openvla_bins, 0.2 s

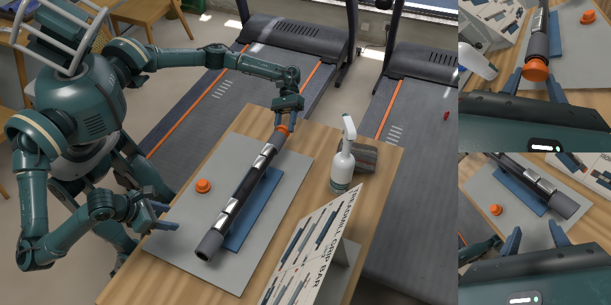R -161 175 1116, 66 26 70, 44 63 -64, 56. L 189 -78 1430, -17 94 -29, -72 8 69, 50. Base. Camera 1082, -7 -69 -72

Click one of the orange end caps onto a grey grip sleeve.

128 128 128 128 128 128 130 125 132 124 127 128 128 93 128 128 128
